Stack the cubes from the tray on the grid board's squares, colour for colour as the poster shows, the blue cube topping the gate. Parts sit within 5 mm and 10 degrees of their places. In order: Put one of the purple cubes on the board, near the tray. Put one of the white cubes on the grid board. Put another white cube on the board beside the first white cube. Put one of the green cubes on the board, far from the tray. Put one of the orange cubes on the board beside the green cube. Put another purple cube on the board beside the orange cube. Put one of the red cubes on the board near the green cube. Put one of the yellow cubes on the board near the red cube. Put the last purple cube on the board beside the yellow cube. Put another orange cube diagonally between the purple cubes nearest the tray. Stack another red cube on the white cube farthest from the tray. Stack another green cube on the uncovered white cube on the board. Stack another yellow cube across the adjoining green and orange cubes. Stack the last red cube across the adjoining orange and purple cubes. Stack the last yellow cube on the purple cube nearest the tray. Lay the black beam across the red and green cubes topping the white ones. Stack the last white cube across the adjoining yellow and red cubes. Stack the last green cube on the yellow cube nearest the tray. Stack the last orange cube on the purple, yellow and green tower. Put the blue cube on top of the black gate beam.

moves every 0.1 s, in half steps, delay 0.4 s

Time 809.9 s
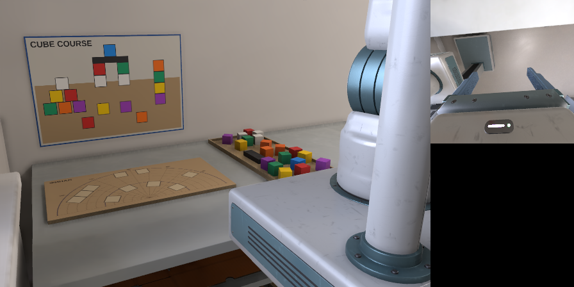C517 R639527443499600500590501543110e578425396

R430552557500488500500
R428552558502488500500
R428552558502488500500
R428552558500486500500
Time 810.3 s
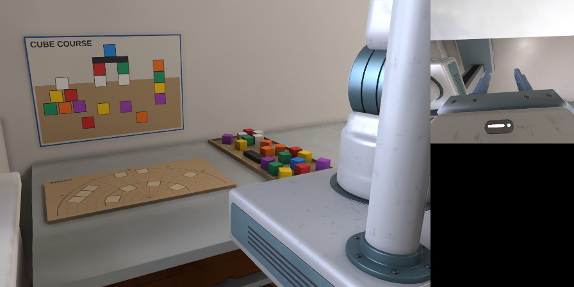C517 R628535452499600499587501549044e579426400

R428554558500486500500
R426554558502488500500
R426552558502488500500
R428552560500486500500
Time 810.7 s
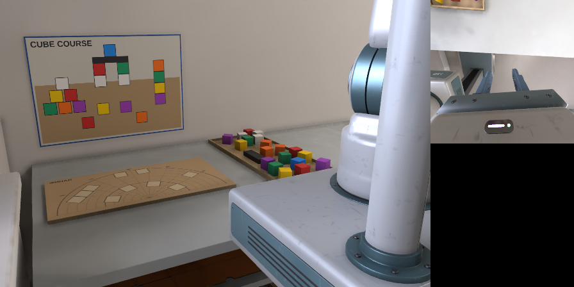C517 R612546464500600499582500557044e581428409

R428552560500486502500
R428552558502488502500
R428552556502488500500
R432550555500488500500
